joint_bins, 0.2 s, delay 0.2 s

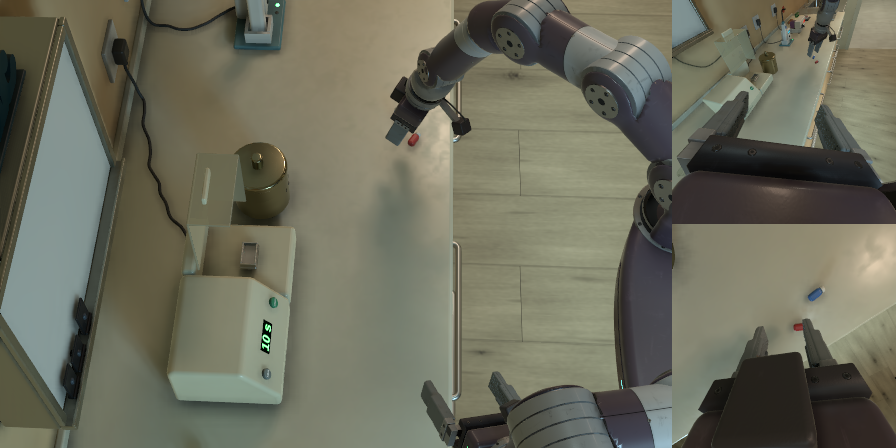R joints 43 61 24 67 21 11 -36, 459 -535 79, 27 -15 -95, -46 -89 1, 52. L joints 17 31 30 130 -78 -72 149, 364 63 296, 41 -85 -33, -90 -30 -32, 94. Torso joints 937. Camera 455 665 1721, 6 -51 -86, -100 -6 -3

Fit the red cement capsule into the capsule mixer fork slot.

131 134 129 121 132 129 123 140 128 128 128 128 128 128 128 255 128
